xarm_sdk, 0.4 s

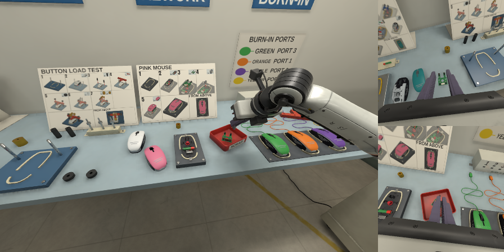R 578 -185 103, 63 9 -77, 14 -99 0, 6. L 370 781 127, 65 1 -76, 1 -100 0, 34. Base. Head 0 36. Camera 157 0 393, 81 0 -59, 0 -100 0
right.set_servo_cartesian([578.1, -185.3, 103.0, 179.9, -39.5, 8.3])
right.set_gripper_position(37)
left.set_servo_cartesian([370.5, 781.2, 126.7, -179.7, -40.6, 0.5])
left.set_gripper_position(226)
base.move(0.0, 0.0, 0.0)
head.move(0.0, 36.0)

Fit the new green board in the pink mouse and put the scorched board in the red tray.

right.set_servo_cartesian([578.3, -185.3, 102.9, 179.9, -39.5, 8.3])
right.set_gripper_position(40)
left.set_servo_cartesian([370.9, 784.1, 51.1, -179.7, -40.5, 1.1])
base.move(-0.1, 0.0, 0.0)
head.move(0.0, 35.9)
